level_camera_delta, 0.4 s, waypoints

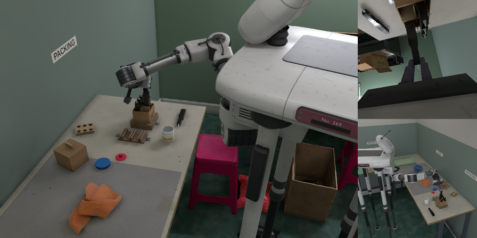R -162 696 1261, 18 58 80, -97 0 22, 16. Base. Camera 915, -1 57 82, 100 2 0

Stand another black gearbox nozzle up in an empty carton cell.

R499531500500500500484
